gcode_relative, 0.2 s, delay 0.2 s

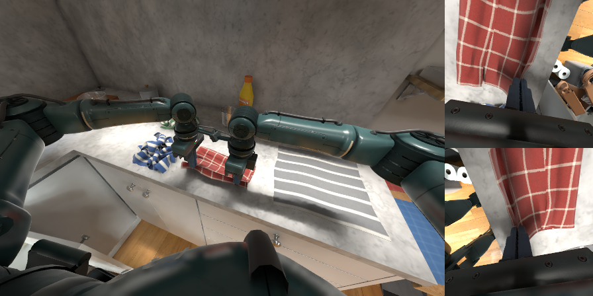R 399 30 971, 0 0 -100, 98 -18 0, 2. L 431 191 973, 0 1 -100, -99 17 1, 2. Base. Head 12 42. Camera 111 17 1359, 73 15 -67, 21 -98 0

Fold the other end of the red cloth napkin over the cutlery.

T1 G91 G1 X17.8 Y-3.3 Z12.1 A0.2 B0.5 C0.0 S3.3
T2 G91 G1 X16.0 Y-3.3 Z13.2 A0.2 B0.9 C0.0 S3.3
